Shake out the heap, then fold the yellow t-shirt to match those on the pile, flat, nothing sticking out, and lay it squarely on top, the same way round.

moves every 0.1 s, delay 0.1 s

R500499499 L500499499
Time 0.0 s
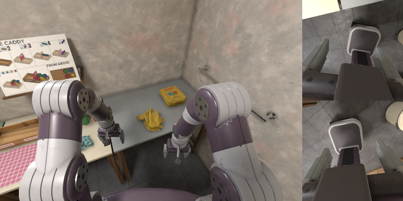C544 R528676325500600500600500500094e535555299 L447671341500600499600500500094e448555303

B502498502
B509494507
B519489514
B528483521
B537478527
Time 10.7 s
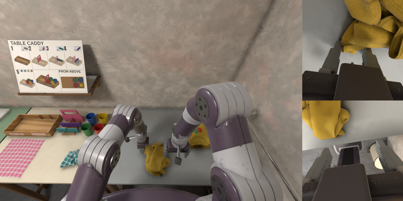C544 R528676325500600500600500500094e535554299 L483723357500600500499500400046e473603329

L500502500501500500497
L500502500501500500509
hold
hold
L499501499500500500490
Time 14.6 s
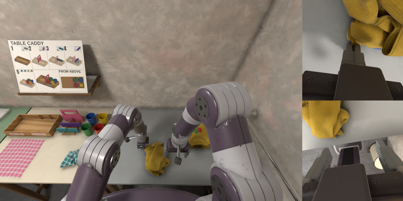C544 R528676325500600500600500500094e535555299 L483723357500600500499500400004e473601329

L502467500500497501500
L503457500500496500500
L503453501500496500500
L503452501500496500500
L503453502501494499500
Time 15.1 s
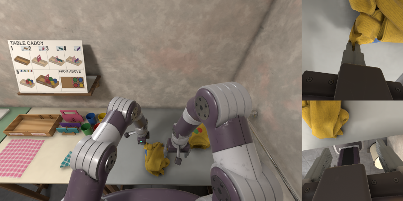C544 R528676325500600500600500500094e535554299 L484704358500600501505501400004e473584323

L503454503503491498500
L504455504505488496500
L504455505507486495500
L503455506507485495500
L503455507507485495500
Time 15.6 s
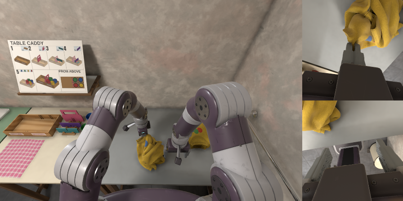C544 R528676325500600500600500500094e535554299 L486680360505599510524509403004e469566312

L503455507508485494500
L504456507508485494500
L503458507508486495500
L502458508508486495500
L502457508508485495500
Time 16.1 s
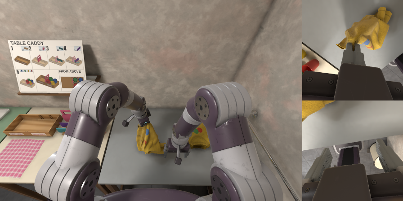C544 R528676325500600500600500500094e535554299 L488657364509596526550518415004e465554300

L501458507508485494500
L501459507508487492500
L501459507509489490500
L501460507509490490500
L501459507509490489500
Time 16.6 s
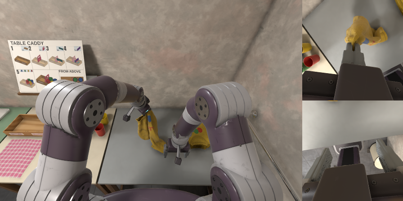C544 R528676325500600500600500500094e535555299 L489638368513590541570521432004e462547290

L501460507509490489500
L500460506509490489500
L500461506509490489500
L500460507510490489500
L500460507510490489500
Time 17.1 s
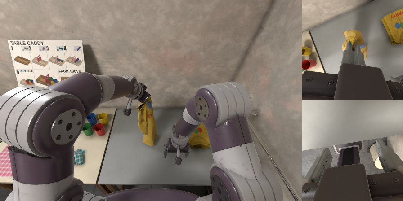C544 R528676325500600500600500500094e535555299 L489615373522577560586514451004e457542277

L499461506509490489500
L499462506509490489500
L499464506509490489500
L499470505508492491500
L498478503506494494500
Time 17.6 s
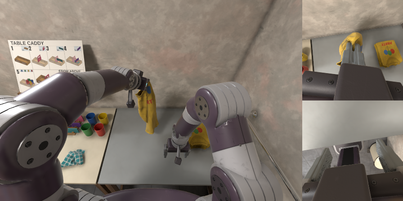C544 R528676325500600500600500500094e535555299 L489596377523561575595503469004e454540270

L499488501
L499496500501499499500
hold
hold
L500499498
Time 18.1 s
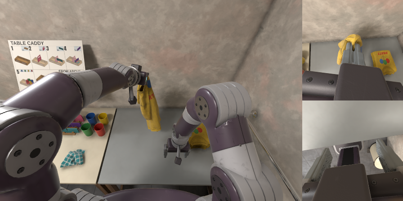C544 R528676325500600500600500500094e535555299 L488592378522558579596501472004e454540269

hold
hold
hold
hold
hold
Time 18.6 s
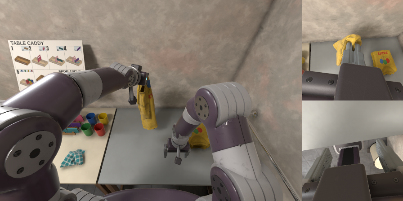C544 R528676325500600500600500500094e535555299 L489592378522558579596501472004e454540269

hold
hold
hold
hold
hold
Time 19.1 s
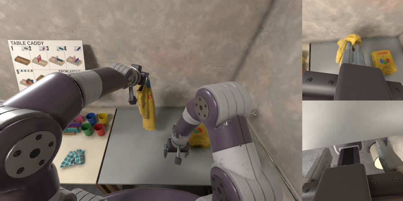C544 R528676325500600500600500500094e535555299 L489592378522558579596501472004e454540269

hold
hold
hold
hold
hold
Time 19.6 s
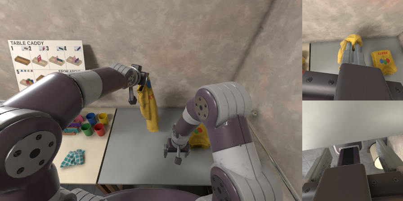C544 R528676325500600500600500500094e535555299 L489592378522558579596501472004e454540269

hold
hold
hold
hold
hold
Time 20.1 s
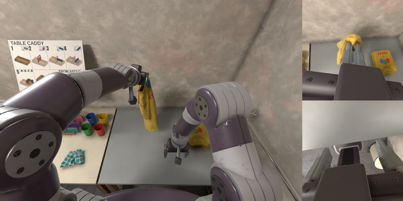C544 R528676325500600500600500500094e535555299 L489592378522558579596501472004e454540269

hold
hold
hold
hold
hold
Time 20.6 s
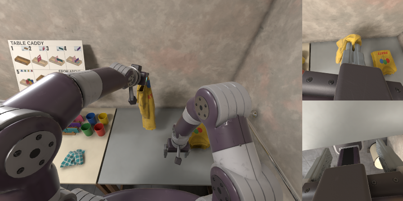C544 R528676325500600500600500500094e535555299 L489592378522558579596501472004e454540269

hold
hold
hold
hold
hold
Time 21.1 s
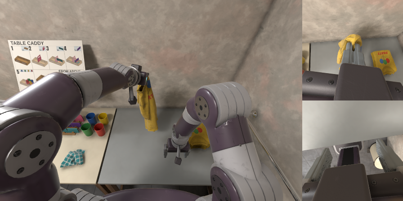C544 R528676325500600500600500500094e535555299 L489592378522558579596501472004e454540269

hold
hold
hold
hold
hold
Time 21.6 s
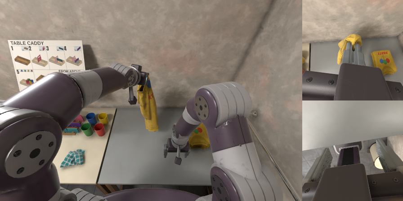C544 R528676325500600500600500500094e535555299 L489592378522558579596501472004e454540269

hold
hold
hold
hold
hold
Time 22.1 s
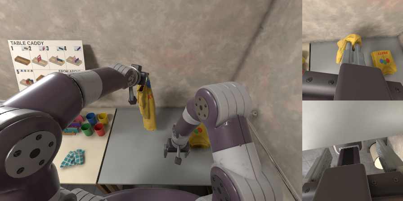C544 R528676325500600500600500500094e535555299 L489592378522558579596501472004e454540269

hold
R497496501504499500500
R494492502508499500500
R490487504512498500500
R487483506514497501500 L499498498501499499500
